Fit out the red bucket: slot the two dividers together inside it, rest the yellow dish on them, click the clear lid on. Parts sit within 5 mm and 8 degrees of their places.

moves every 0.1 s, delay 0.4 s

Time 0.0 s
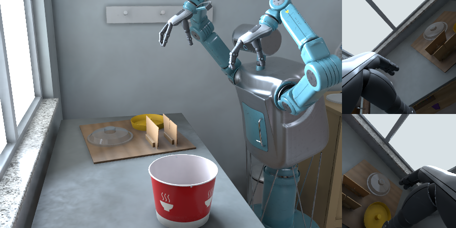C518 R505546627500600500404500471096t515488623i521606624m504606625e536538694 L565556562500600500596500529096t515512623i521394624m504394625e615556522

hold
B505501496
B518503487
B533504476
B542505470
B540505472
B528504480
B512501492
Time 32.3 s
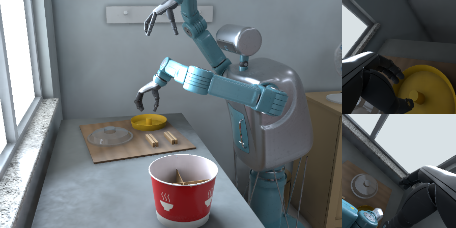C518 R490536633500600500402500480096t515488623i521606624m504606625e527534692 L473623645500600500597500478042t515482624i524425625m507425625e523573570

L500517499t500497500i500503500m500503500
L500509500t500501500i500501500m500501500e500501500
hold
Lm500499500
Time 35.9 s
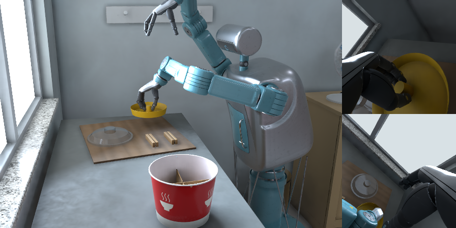C518 R490536633500600500402500480096t515488623i521606624m504606625e527534692 L474620644500600500598500478019t515472624i524437625m507438625e524573569

L508488455500493500500
L510487448500493500500
L510486445500492500500e521494456
L510487445500492500500e524492459
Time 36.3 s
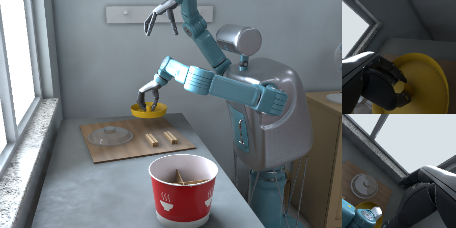C518 R490536633500600500402500481096t515488623i521606624m504606625e527535692 L475619639500600500598500481019t515472624i524438625m507438625e525570563

L511488445500492499500
L511488444500492499500
L510488444500492500500
L510489444500492500500
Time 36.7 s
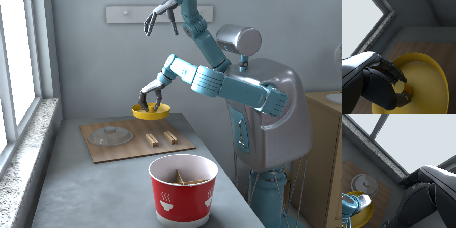C518 R490536633500600500402500480096t515488623i521606624m504606625e527534692 L478614617499600500600501491019t515472624i524438625m507438625e534568545

L511490444499492499500e532504469
L511490444499492499500e533504472
L511491444500492500500e535505474
L510492444500492500500e534507477
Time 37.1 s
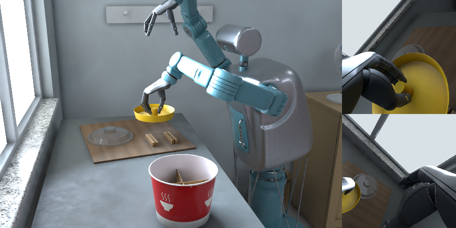C518 R490536633500600500402500480096t515488623i521606624m504606625e527534692 L483609594499600501600501503019t515472624i524438625m507438625e546569529

L510493444500492500500e534509479
L510493444500492500500
L511493443500492500500
L511494443499492499500
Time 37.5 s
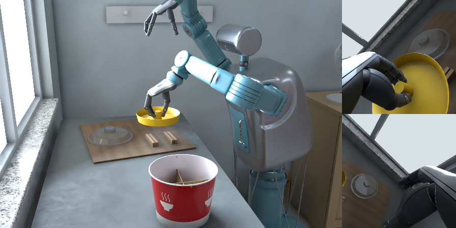C518 R490536633500600500402500480096t515488623i521606624m504606625e527534692 L488605570499600501599501515019t515472624i524438625m507438625e561572517

L510495443499492499500
L510495444500492500500
L511496444500492500500
L511497443500492500500
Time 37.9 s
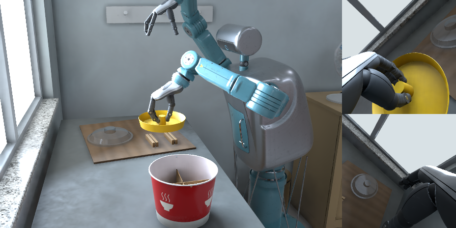C518 R490536633500600500402500480096t515488623i521606624m504606625e527534692 L492602546499600501597501526019t515472624i524438625m507438625e574577510

L511497443499492500500e519505497
L511498443499491500500
L511498444499491500500
L510500444500492500500
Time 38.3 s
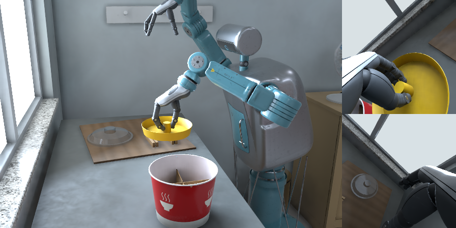C518 R490536633500600500402500480096t515488623i521606624m504606625e527534692 L496600522499600502593500537019t515472624i524438625m507438625e583582507

L510500443500492500500
L511500444499492501500
L510500446499492501500
L509501453500493500500
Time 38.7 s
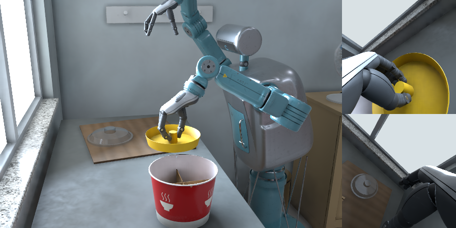C518 R490536633500600500402500480096t515488623i521606624m504606625e527534692 L501599498499600501588500548019t515472624i524438625m507438625e588583506

L506501464500495500500
L504500478499497500500
L502500490
L500500498
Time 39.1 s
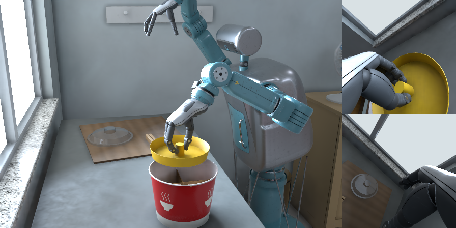C518 R490536633500600500402500480096t515488623i521606624m504606625e527534692 L505599475498600502582500558019t515472624i524438625m507438625e588584506

hold
hold
L499510501
L498520500499500499500
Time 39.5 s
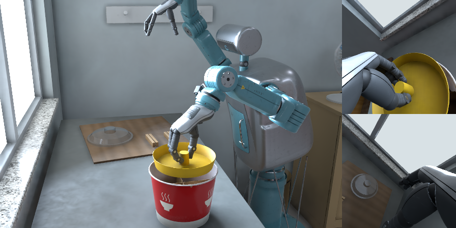C518 R490536633500600500402500480096t515488623i521606624m504606625e527534692 L507600467499600501580500561019t515472624i524438625m507438625e586583506

L499526500
L500526500
L500521500
L500514500t501493498i499503499m499504498
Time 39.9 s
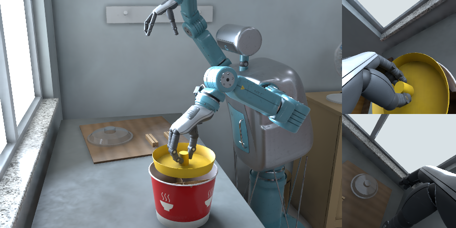C518 R490536633500600500402500480096t515488623i521606624m504606625e527534692 L507602467499600501580500561019t515472624i524438625m507438625e587585506

L500507500t500497500i500501500m500501500
Lt500501500i500499500m500499500
Lt500501500i500499500
Lt500502500i500498500m500498500
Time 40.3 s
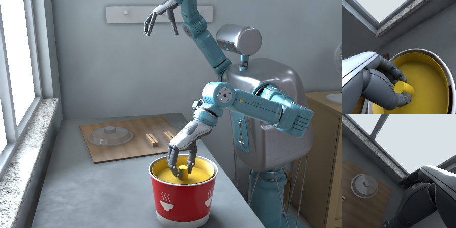C518 R490536633500600500402500480096t515488623i521606624m504606625e527534692 L506612467500600500579500561019t515472624i524438625m507438625e590588506

Lt500502500i500497500m500497500
Lt500505500i500494500m500493500
Li500494500m500493500
Lt500503500
Lm500498500
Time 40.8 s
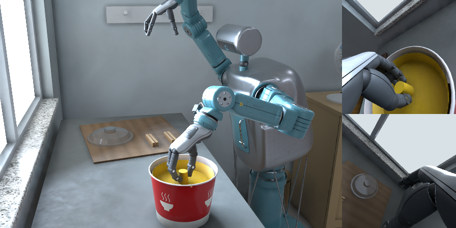C518 R490536633500600500402500480096t515488623i521606624m504606625e527534692 L506613467499600500580500561023t515474625i524436625m507436625e590588506

hold
hold
Re500500499 L500488500e498493501
L498476503t500502500i500497500m500498500e494488502
